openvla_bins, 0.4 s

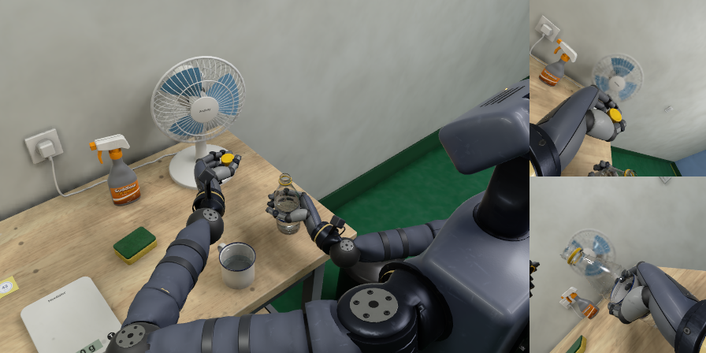R 19 67 1257, -98 -12 15, 19 -78 59, 15, tips 15 25 122, 21 61 124, 4 50 124, -12 56 121, -28 85 109. L -73 -44 1122, 63 -44 64, 77 42 -47, 2, tips 16 -36 123, 16 -61 124, 6 -45 62, -10 -43 56, -22 -42 51. Camera 1849, 0 -75 -66

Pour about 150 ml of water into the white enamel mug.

128 128 128 128 128 128 1 128 128 128 128 128 128 128 128 128 128 128 128 128 128 128 128 128 128 128 128 128 0 128 128 128 128 128 128 128 128 128 128 128 128 128 128 128
